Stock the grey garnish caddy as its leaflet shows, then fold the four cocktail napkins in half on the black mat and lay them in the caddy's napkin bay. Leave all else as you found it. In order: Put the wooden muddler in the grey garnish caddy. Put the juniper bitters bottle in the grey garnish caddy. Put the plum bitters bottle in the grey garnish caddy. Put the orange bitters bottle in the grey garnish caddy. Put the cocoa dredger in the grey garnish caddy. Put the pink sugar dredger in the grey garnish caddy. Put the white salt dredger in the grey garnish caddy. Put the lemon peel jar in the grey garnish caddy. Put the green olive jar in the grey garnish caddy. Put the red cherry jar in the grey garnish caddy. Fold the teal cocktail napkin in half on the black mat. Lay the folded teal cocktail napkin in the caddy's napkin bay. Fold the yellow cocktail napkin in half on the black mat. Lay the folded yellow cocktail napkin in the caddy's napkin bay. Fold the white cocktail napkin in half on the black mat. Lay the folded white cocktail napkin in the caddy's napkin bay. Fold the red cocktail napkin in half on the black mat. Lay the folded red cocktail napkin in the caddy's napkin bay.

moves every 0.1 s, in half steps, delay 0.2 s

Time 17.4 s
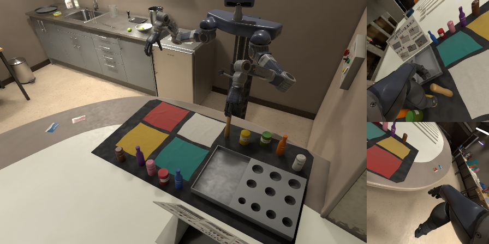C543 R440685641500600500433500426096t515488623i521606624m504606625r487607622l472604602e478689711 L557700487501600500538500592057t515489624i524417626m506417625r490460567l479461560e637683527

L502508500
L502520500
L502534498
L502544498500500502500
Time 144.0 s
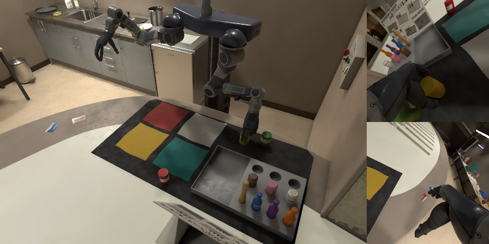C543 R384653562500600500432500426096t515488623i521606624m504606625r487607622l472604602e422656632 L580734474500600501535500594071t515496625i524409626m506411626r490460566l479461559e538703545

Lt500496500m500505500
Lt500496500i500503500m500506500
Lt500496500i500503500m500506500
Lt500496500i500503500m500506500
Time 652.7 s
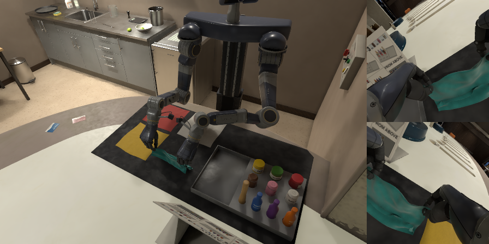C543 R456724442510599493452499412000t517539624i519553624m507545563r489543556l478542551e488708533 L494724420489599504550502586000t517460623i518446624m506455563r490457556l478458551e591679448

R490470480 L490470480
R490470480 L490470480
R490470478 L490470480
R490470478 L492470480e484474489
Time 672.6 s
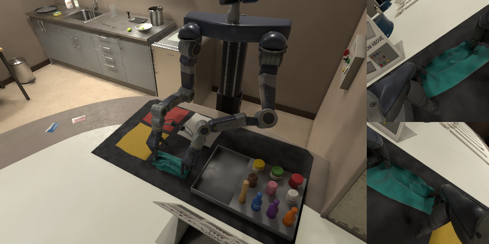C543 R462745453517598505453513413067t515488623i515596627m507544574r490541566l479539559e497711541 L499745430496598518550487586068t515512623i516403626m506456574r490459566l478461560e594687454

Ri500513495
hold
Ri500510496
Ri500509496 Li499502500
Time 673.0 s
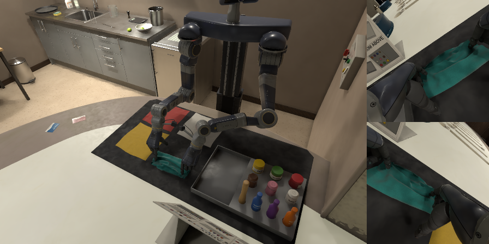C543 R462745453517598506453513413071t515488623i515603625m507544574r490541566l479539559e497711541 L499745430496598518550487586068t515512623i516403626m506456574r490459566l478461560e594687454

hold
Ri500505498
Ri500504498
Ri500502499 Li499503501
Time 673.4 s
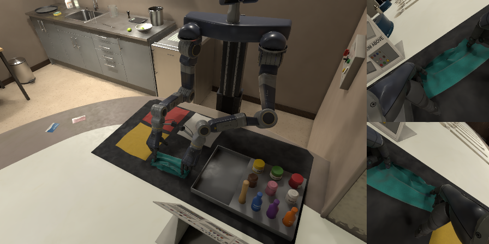C543 R462745453518598506453513413074t515488623i515609622m507544574r490541566l479539559e497711541 L499745430496598518550487586068t515512623i515403626m506456574r490459566l478461560e594687454

Ri500499500 Li500503501
Ri500498501
Ri500497501
Ri500496501
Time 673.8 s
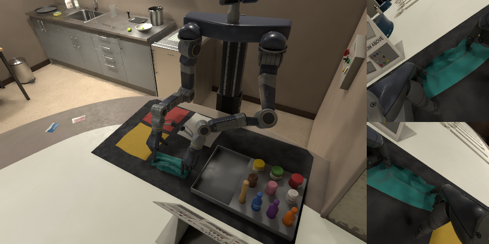C543 R462745453518598506453514413075t515487623i515611621m507544574r490541566l479539559e497711541 L499745430495598518550487586068t515512623i515403626m506456574r490459566l478461560e594687454

Ri500495501
Ri500495502 Li500502500
Ri500494502
Ri500493503 Li499501500
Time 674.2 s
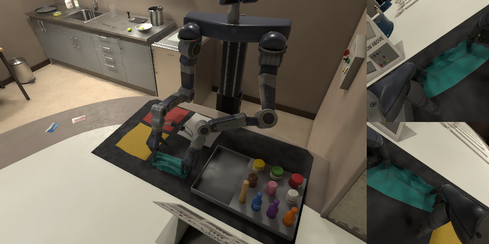C543 R462745453518598506453513413073t515487623i515607622m507544574r490541566l479539559e497711541 L499745430495598518550487586068t515512623i515403626m506456574r490459566l478461560e594687454

Ri500492502
Ri500492502
Ri500492502
Li500502500
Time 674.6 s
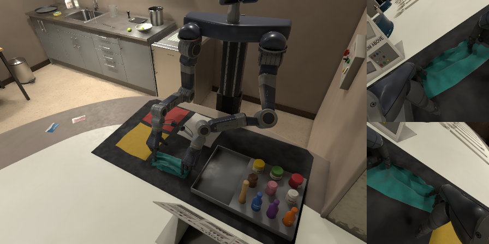C543 R462745453517598505453513413069t515487623i515600625m507544574r490541566l479539559e497711541 L499745430496598518550487586068t515513623i515403626m506456574r490459566l478461560e594687454

Ri500494501
hold
Li500503501
Ri500496501
Li500504501
hold
Ri501496501
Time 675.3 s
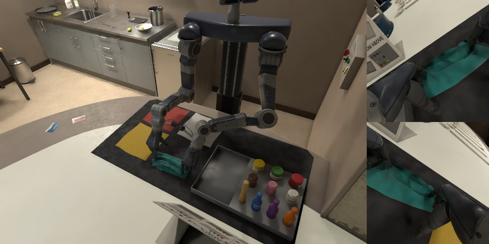C543 R462745453517598505453513413067t515488623i515596626m507544574r490541566l479539559e497711541 L499745430495598518550487586068t515513623i515403626m506456574r490459566l478461560e594687454

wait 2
Ri500497501
hold
Ri500498500
Ri500499500
Ri500500499
hold
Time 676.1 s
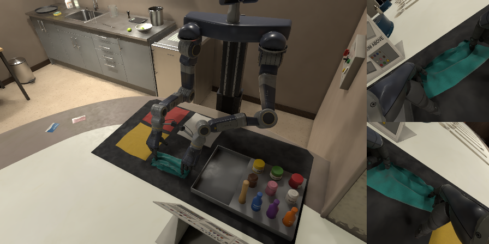C543 R462745453517598505452513413067t515488623i516595626m507544574r490541566l479539559e497711541 L499745430495598518550487586068t515513623i516404626m506456574r490459566l478461560e594687454

R502504500i500501500 L502502502
R500504498i500500501 L502502498
R497504495i500499500 L501502494
R495504493 L498502491
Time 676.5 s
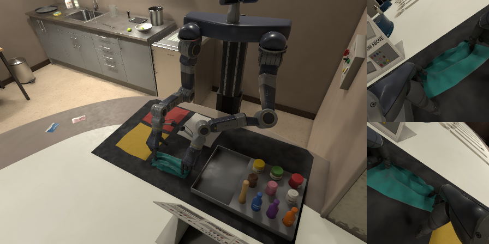C543 R462745453517598505452513413067t515488623i515595626m507544574r490541566l479539559e497711541 L499745430496598518550487586067t515513623i516404626m506456574r490459566l478461560e594687454

R492504490i500503499 L496502487
R492504488 L497504485i499499500
R492502488 L496502487
R492504490 L498502487i499495499
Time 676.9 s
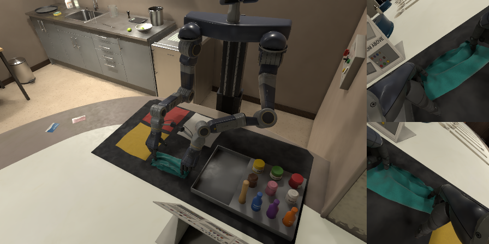C543 R461745451517598505453513413065t515488623i516592626m507544574r490541566l479539559e496710540 L499745428495598518550487586065t515513623i516409627m506456574r490459566l478461560e593686454

R492502490i500507499 L498502489i499494499
R493502493 L500502492i499493498
Ri500507499
Ri499507499 Li500494499
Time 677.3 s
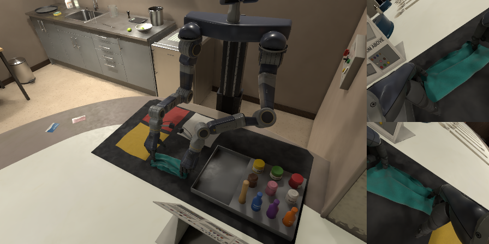C543 R459745449517598505453513413065t515488623i516591627m507544574r490541566l479539559e494710538 L498745425496598518550487586065t515512623i515408627m506456574r490459566l478461560e591685453

Ri499508498 Li500495499
L500502500
Ri500506498 L500502500
hold
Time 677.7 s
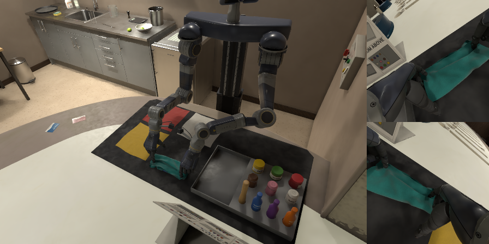C543 R459745449518598505453513413066t515488623i516594626m507544574r490541566l479539559e493710537 L498745425496598518550487586067t515512623i515404626m506456574r490459566l478461560e591685453

R498500500t500512502i500492501 Lt500488502i500508501
R498498500t500516501i499487500 L502498500t500483501i500511500
R500494500t500514501 L502494502
R502488502t500510500i500491500 L501488504t500490499i500508499
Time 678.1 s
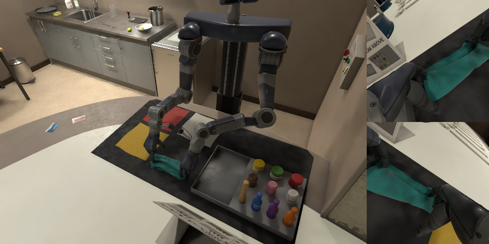C543 R459745449518598506453513413064t515491624i516595626m507544574r490541566l479539559e493710537 L498745425496598518550487586064t515509624i515405626m506456574r490459566l478461560e591685453

R502482502t500512500i500489500 L502482502t500487500i500510500
R501482504t500511500i500488500 L502480502t500486501i500511500
R502482502t500510500i500495500 L502482502t500488500i500511500
R502482502t500509500i500495500 L502482502t500491500i500506500
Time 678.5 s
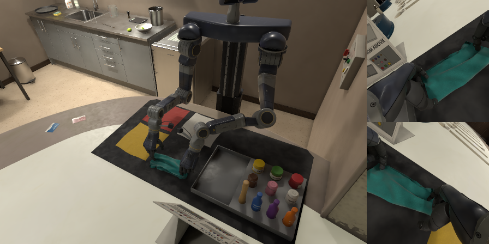C543 R459743448518598506453514413035t515511625i515577626m507544574r490541566l479539559e493710537 L498742424496598518550486586035t515488624i515421626m506456574r490459566l478461560e591685453

R504482503t500501500i500497500 L503482505t500501499i500503499
R505486505498500502500t501502499i501491498m500500499r500500499 L506484509496500501500t501495499i501510498m500500498r500500499l501499499
R505488505493500505500t500502500i500498500m499500500r499500500 L508488512493500503500t500497500i500501500m499500500r500500501l501500500
R507490507491500506500t500505500 L511492518491500504500t500495500i500504500m500500499r500500499
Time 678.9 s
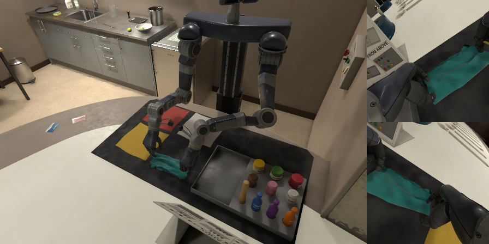C543 R459739449517598506453513413024t515518625i515571626m507544574r490541566l479539559e493710537 L498739425496598518550487586022t515480624i515430625m506456574r490459566l478461560e592684452

R508492510491500506500t500501500i500501500m500500501r500500501 L512496521489500506500t499500501i499496501m500500501r500500501
R508496510491500506500t500503500i500501500 L513496519491500506500
R507496507491500504500 L509498516491500504500t500501500e515508505
R505496505493500503500 L508498514491500502500
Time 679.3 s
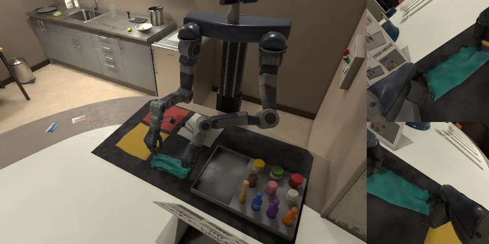C543 R460737450514599500452507412019t515522624i515569626m506543574r490540566l479539559e496710540 L499737428493599511550494586016t515476624i516433625m506457573r490460566l479461560e596687454

R503498505493500503500 L506498513493500503500
R503500505495500503500 L506498511
L505498507498500502500
R504498503
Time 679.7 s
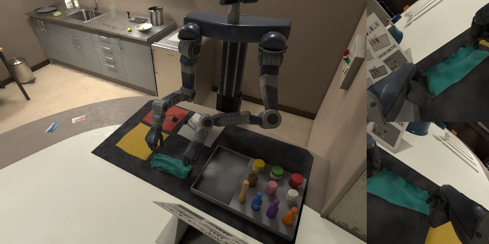C543 R461737451511599494452500412018t515524624i515570626m506543574r490540566l479539559e500711544 L501737431489599505550501586018t515477624i515430626m506457574r490460566l479461560e599689456

L502500502
hold
hold
hold
hold
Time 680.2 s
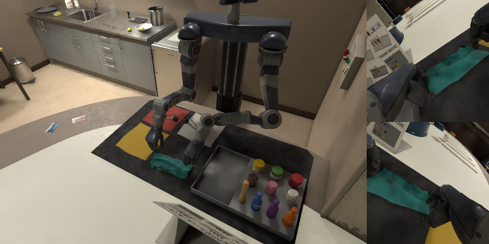C543 R461737451510599494452499412018t515524624i515570626m506543574r490540566l479539559e500711544 L501737431489599505550501586018t515477624i515430626m506457574r490460566l479461560e600690456

hold
R500502500498500500500t500502500i500497500 L502502502t500497500i500503500
R500508500t500508498i501492498m500500498r500500498l500500499 L502508502t501493499i501507499m500500498r500500498l500499498
R498512500t500503499i500496499m500500499r500500499l501500500 L501512504t500499500i500501500m500500501r500501500l500499500
R498514498498500502500t500508498i500492498m500500498r500500498l500500499 L501514506m500500501r500500501
R498516498t500499501i500501501m500500501r500500501l500500501 L501516504500500502500i499497500r500500501l500500501
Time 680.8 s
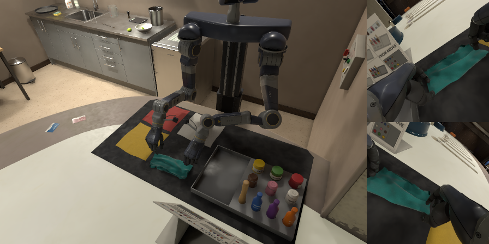C543 R461738451510599493452499412011t515528624i516565625m506543573r490540565l479539559e500711544 L501738431489599505550501586012t516473624i516434625m506457573r490460565l479461559e600690456

R500518500t500503500i500497500m500500499r500500499l500500499 L503516505
R500514500t499495501i499505501m500500502r500500501l500500501 L504516503
R500512500 L502514502
R502512502 L500512502
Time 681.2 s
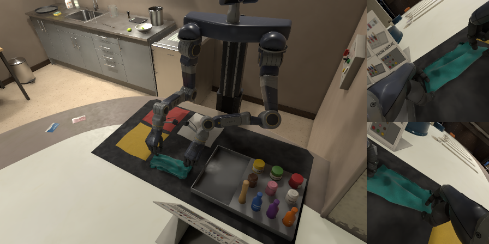C543 R460742450510599492452498412008t515530624i516563625m506543573r490540565l479539559e501711545 L501742432489599505550502586016t515475624i515432625m506457574r490460566l479460560e600692458

R502510502 L502510500
R502508502 L502508500
R502506502 L502506502
R502506502 L502504502
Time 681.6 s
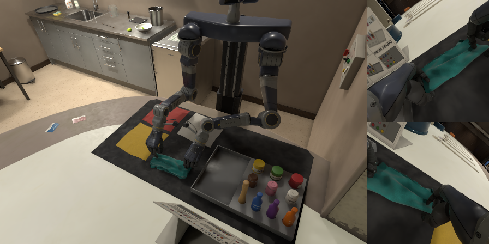C543 R460745450510599492452498412014t515526624i515567625m507543575r490540566l478539560e501711545 L501745432489599505550502586016t515475624i515432625m506457574r490460566l479460560e600692459

L502504502
R502500500
hold
hold
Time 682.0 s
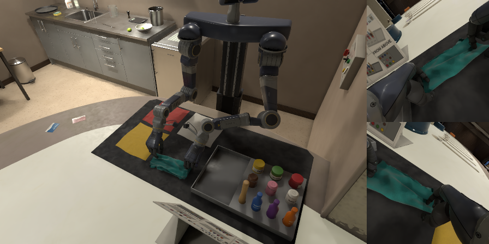C543 R460746450510599492452498412014t515526624i515567625m507543575r490540566l478539560e501711545 L501746432488599505550502586016t515475624i515432625m506457574r490460566l479460560e600693459

hold
R502500502
L502502502
L502504502
R500500502 L502504502
R500502502 L502506500
hold
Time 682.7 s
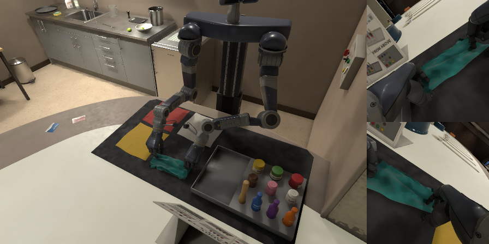C543 R460746450510599492452498412014t515526624i515567625m507543575r490540566l478539560e501711545 L501746432488599505550502586016t515475624i515432625m506457574r490460566l479460560e600693459

R502500500
L502504502
hold
hold
R498502498t500504500i500496500 L500504498t500496500i500504500
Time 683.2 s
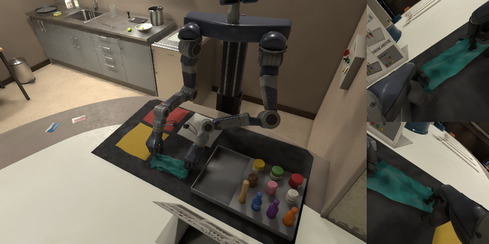C543 R460746450510599492452498412014t514526624i515567625m507543575r490540566l478539560e501711545 L501746432488599505550502586016t515475624i515432625m506457574r490460566l479460560e600693459

R497502493502500498500 L497504493502500498500
R496502491i500496500 L496506491t500495500i500504500
R496502491t500505500i500496500 L496506491t500495500i500504500
R497502495t501502500i500500501 L497504493t500495500i500503501
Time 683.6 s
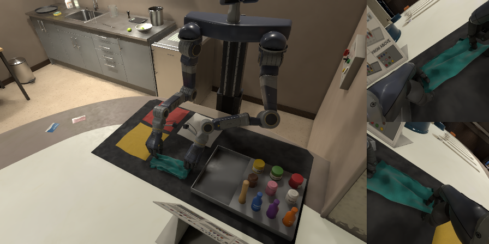C543 R459746449510599493452499412008t514529624i515562625m507543575r490540566l478539560e500711544 L501746431489599506550500587013t515474624i515436625m506457574r490460566l479460560e598692459

R499502496t501511497i501491497m500500498r500500499l501500499 L497506493t500493499
Rt503523492i504480492m500500497r500500497l501500497 L497506493t500495499
R498502498t502522492i503480491m500500497 L499506496t501491498i501505498m500500499r500500499l500500499
Rt501511497i501491497m500500497r500500497l501500497 Lt501486497i502509497m500500497r500500497l500500497
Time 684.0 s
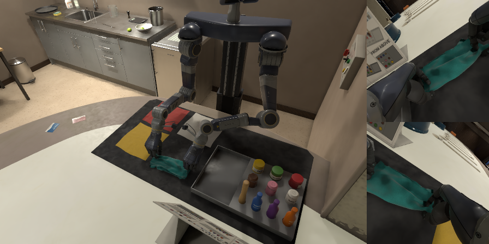C543 R459747448510599493452499412000t515536623i516555624m507543573r490540565l479539559e499711543 L500746430489599506550500587010t515473625i516441625m506457574r490460566l479460560e598692458

Rt501503500i501499500m500500497r500500497l501500497 Lt502483496i502510496
Rt501500500i500500501m500500497 Lt501485496i501508497m500500497r500500497l501500497
Rt500499501i500501501m500500497r500500497l500500498 Lt500493498i500504499m500500497r500500497
Rm500500497r500501498l500501499 Lt500495499i500502500m500500497r500500497l501499498
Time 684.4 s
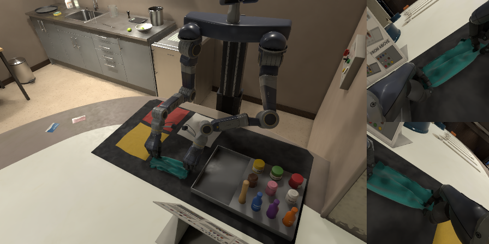C543 R459747447510599493452499412000t516539623i517554624m507544569r490540561l479539555e499711543 L500747429489599506550500586000t516463623i517448623m506456571r490460563l479460557e598691458

Rt500503499i500498499m500501498 Lt500491497i501507498m500500497r500500497l500500498
R502504502t500505499i500496499m500501498r499501499l500501499 L502504502t501486495i502511495m500500497r500500497l500500498
Rm500501498r499501498 Lt501485495i502512495m500500497l500500498
R502506502t501506499i501495499m500500498l500501498 L502506502m500500497r500499498l500499498
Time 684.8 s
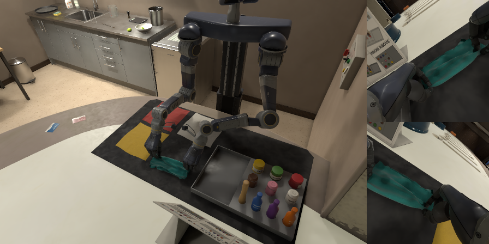C543 R458747447510599493452499412000t515538623i517553624m507544566r491541559l479540554e499711543 L500747429489599506550501586000t516463623i517448623m506456568r490460560l479460554e598691458

Rt501508498i501493498m500500498r500501498 Lm500500497
R502508502t501510497i502491497l500501499 Lr500499498l500499499
Rt501512495i502488495r500501499 Lt501485494i502513495m500499498r499499499l500499499
Rt501515494i502487494m500500499
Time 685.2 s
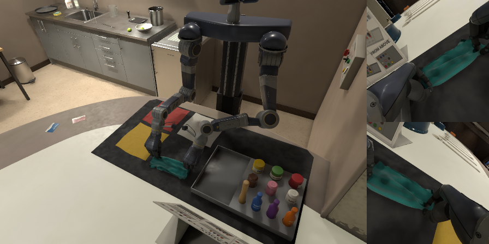C543 R458747447510599493452498412000t515539624i517553624m507545564r490542557l478541552e499711543 L500747429489599506550501586000t516463623i517448623m507456564r490459557l478459552e597691458

R502506500t501516494i502485494 Lr500499499
R502506502 Lt501484494r500498499
Lt501483494
Rt502517494
hold
Ri503485493
hold
R502506502t502517493
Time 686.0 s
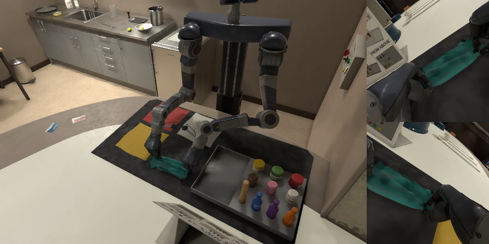C543 R458747447510599493452499412000t516538624i518552624m507545563r490543556l478542551e499711543 L500747429489599506550501586000t516463624i517449624m507455563r490457556l478458551e597691458

R502504502 L502504502500502500500i502513494
R502500500 L502500502498502500500
R502496500 L502496502
R502492500 L502492502
R502486500 L502486500t501489496i502508497
R502482500t500512496i500490496r500501499l500500499 L500482500t500493498i501503499
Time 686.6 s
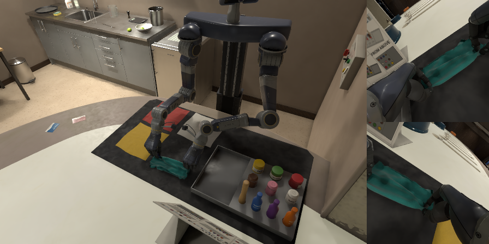C543 R458746447510599493452499412000t516538624i518552624m507545563r490543556l478542551e499711543 L500746429489599505551501586000t516463624i517449624m507455563r490457556l478458551e598692458

R500482500t500507498i500495498 L500482500
R500480498 L500482500i500504499
R500478498 L502478498
R499474496 L502474498500498500500
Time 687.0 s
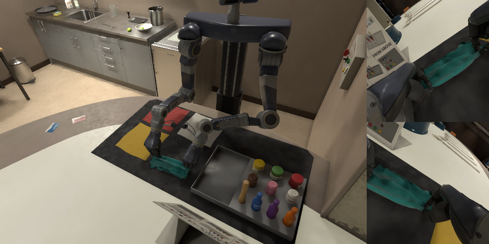C543 R458743447510599493452499412000t515538624i517552625m507545563r490543556l478542551e498711542 L499743429489599505551501586000t516463624i517448624m507455563r490457556l478458551e598691457

R499470496500498500500 L502468500i501505498
R501464494500496500500 L502464502500498500500
R501460494500496500500 L504462501500496500500e498484487
R501460494500496500500 L504460501
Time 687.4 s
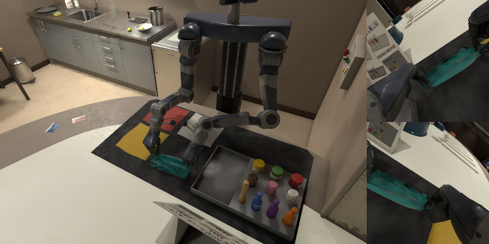C543 R458737446511599493453499412000t515538624i517552625m507545563r490543555l478542550e495710539 L499737428489599505550501587000t515463624i517448624m507455563r490457556l478458551e598689456

R500460492500496500500 L504460501500496500500
R501460492500496500500 L504462501
R501462494500496500500 L504462501500496500500
R501466494500496500500 L504466501
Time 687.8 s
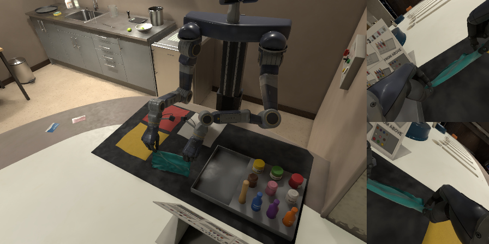C543 R458730444511599494455499411000t515538624i517552625m507545563r490543555l478542550e493709536 L500729428489599505548501588000t515463624i517448624m507455563r490457556l478458551e597687454

R501470494 L504470503500498500500
R503476496500498500500 L504478503
R502484498 L502484502500498500500
R502490500 L502490502
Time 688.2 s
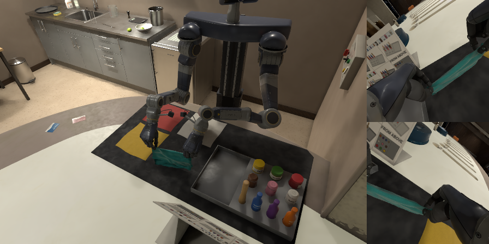C543 R458722442511599494457499410000t515538624i517552625m507545563r490543555l478542550e489708533 L500722428489599504546501589000t515463624i517448624m507455563r490457556l478458551e597685453

hold
hold
hold
hold
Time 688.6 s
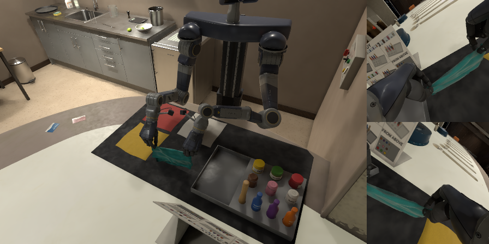C543 R458720442511599494458499409000t515538624i517552625m507545563r490543555l478542550e488708531 L500720428489599504545501589000t515463624i517448624m507455563r490457556l478458551e596685452

Re485498505
Re469496513
R500498502e463494515
Re462492517
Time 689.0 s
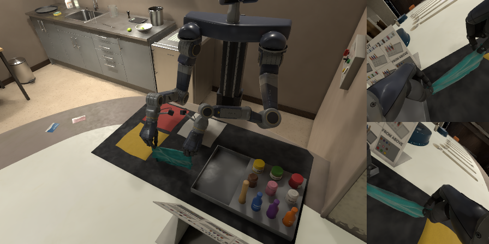C543 R458720442511599494458499409000t515538624i517552625m507545563r490543555l478542550e487707532 L500720428489599504545501589000t515463624i517448624m507455563r490457556l478458551e596685452

Re460490517
Re458486519
Re454484518
Re450480519
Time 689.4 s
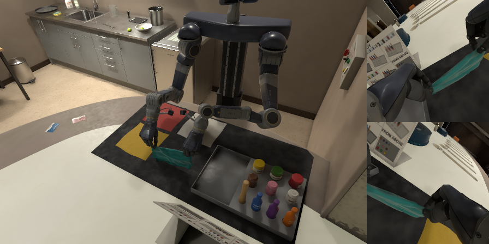C543 R458720442511599494458499409000t515538624i517552625m507545563r490543555l478542550e477705537 L500720428489599504545501589000t515463624i517448624m507455563r490457556l478458551e596685452

Re446476518
Re444470518
Re442464518
Re438458515
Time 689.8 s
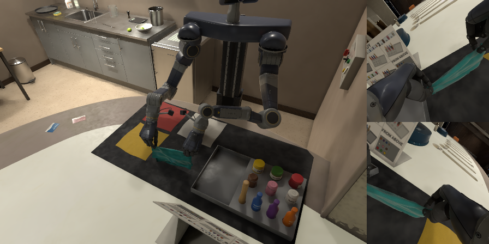C543 R458720442511599494458499409000t515538624i517552625m507545563r490543555l478542550e466700541 L500720428489599504545501589000t515463624i517448624m507455563r490457556l478458551e596685452

Re437452513
Re437446511
Re440440507
Re442436503
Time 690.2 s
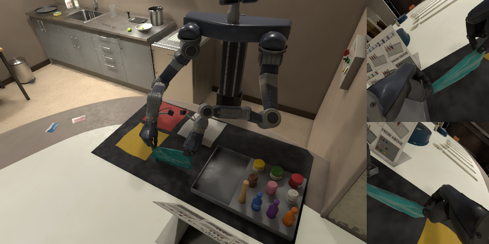C543 R458720442511599494458499409000t515538624i517552625m507545563r490543555l478542550e456693544 L500720428489599504545501589000t515463624i517448624m507455563r490457556l478458551e596685452

Re445430500
Re454434495
Re474460495
hold
